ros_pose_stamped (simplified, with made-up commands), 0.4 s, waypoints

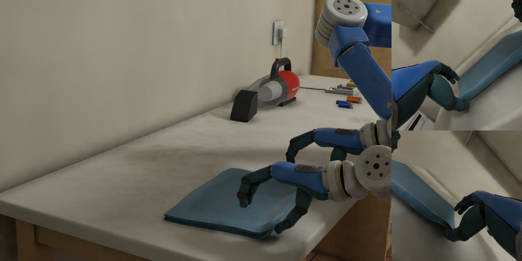R 463 51 39, 51 -16 -85, 81 -24 53, 55, tips 15 12 124, 21 82 125, 4 82 125. L 531 277 38, 51 -15 -85, -81 25 -53, 56, tips 15 -12 124, 21 -82 126, 4 -82 125. Base. Camera 484 1251 446, 16 -95 -26, -98 -18 2
right_pose: {position: {x: 0.4630, y: 0.0508, z: 0.0390}, orientation: {x: 0.772, y: 0.574, z: 0.163, w: 0.222}}
right_gripper: {position: 0.0553}
right_thumb: {thumb_x: 0.0150, thumb_y: 0.0117, thumb_z: 0.1240}
right_index: {index_x: 0.0209, index_y: 0.0818, index_z: 0.1252}
right_middle: {middle_x: 0.0043, middle_y: 0.0821, middle_z: 0.1249}
left_pose: {position: {x: 0.5308, y: 0.2771, z: 0.0377}, orientation: {x: -0.571, y: 0.773, z: -0.221, w: 0.165}}
left_gripper: {position: 0.0555}
left_thumb: {thumb_x: 0.0150, thumb_y: -0.0116, thumb_z: 0.1238}
left_index: {index_x: 0.0210, index_y: -0.0820, index_z: 0.1256}
left_middle: {middle_x: 0.0044, middle_y: -0.0822, middle_z: 0.1250}
base: {forward: 0.0000, left: 0.0000, turn_left: 0.000}

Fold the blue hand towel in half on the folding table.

right_pose: {position: {x: 0.4632, y: 0.0505, z: 0.0439}, orientation: {x: 0.772, y: 0.573, z: 0.163, w: 0.222}}
right_gripper: {position: 0.0550}
right_thumb: {thumb_x: 0.0151, thumb_y: 0.0119, thumb_z: 0.1240}
right_index: {index_x: 0.0209, index_y: 0.0824, index_z: 0.1247}
right_middle: {middle_x: 0.0040, middle_y: 0.0813, middle_z: 0.1256}
left_pose: {position: {x: 0.5309, y: 0.2773, z: 0.0416}, orientation: {x: -0.572, y: 0.773, z: -0.221, w: 0.165}}
left_gripper: {position: 0.0551}
left_thumb: {thumb_x: 0.0150, thumb_y: -0.0110, thumb_z: 0.1239}
left_index: {index_x: 0.0209, index_y: -0.0822, index_z: 0.1257}
left_middle: {middle_x: 0.0044, middle_y: -0.0823, middle_z: 0.1250}
base: {forward: 0.0000, left: -0.0001, turn_left: 0.000}
